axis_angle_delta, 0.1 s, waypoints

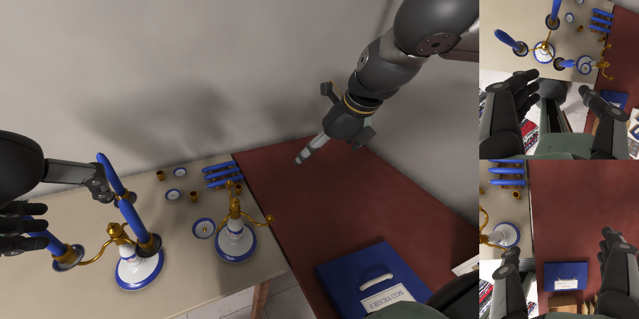R 432 -359 310, 33 -10 -94, 6 -99 13, 126, tips 0 -75 145, 23 74 147, 0 74 147, -23 74 147. L 351 120 402, 32 -13 -94, 9 -98 17, 64, tips 0 42 145, 23 -40 147, 0 -40 147, -23 -40 147. Base. Camera 132 -30 620, 71 -25 -66, -34 -94 0

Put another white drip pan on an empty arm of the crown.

right position: -0.1 -0.2 0.0; rotation: -0.99 -0.11 -0.01 0.2
left position: -0.1 -0.2 0.0; rotation: -0.02 0.33 -0.94 0.9; gripper: 6.4; thumb: 0.0 0.0 0.0; index: 0.0 0.0 0.0; middle: 0.0 0.0 0.0; ring: 0.0 0.1 0.0
base: 0.1 3.7 0.0
